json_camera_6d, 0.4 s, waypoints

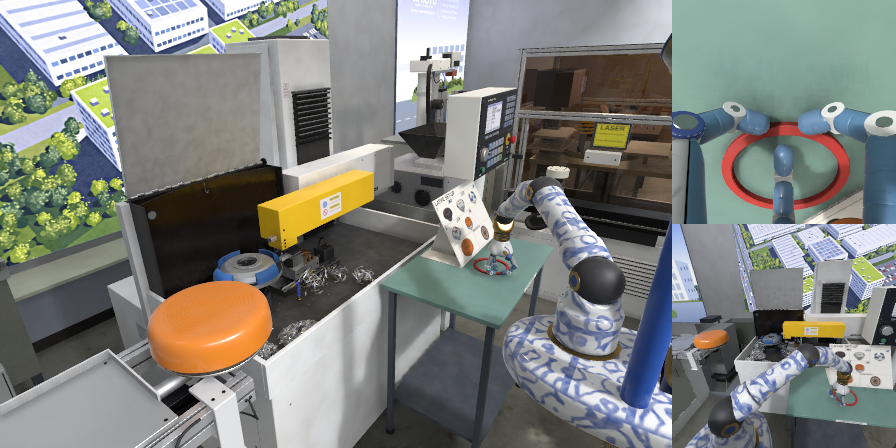R 644 195 1624, 4 93 37, -85 -17 50, 28, tips 0 -22 133, 19 11 132, -19 11 133. Base. Camera 947, -4 -93 -38
{"arm": {"position": [0.644, 0.195, 1.624], "rotation": [-0.526, 0.337, -0.781, -0.850, -0.165, 0.501], "gripper": 0.028, "thumb": [0.000, -0.022, 0.133], "index": [0.019, 0.011, 0.132], "middle": [-0.019, 0.011, 0.133]}, "base": [0.000, 0.000, 0.000]}

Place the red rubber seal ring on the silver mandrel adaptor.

{"arm": {"position": [0.645, 0.207, 1.628], "rotation": [-0.526, 0.337, -0.781, -0.850, -0.165, 0.501], "gripper": 0.029, "thumb": [0.000, -0.022, 0.133], "index": [0.019, 0.011, 0.132], "middle": [-0.019, 0.011, 0.132]}, "base": [0.000, 0.000, 0.000]}
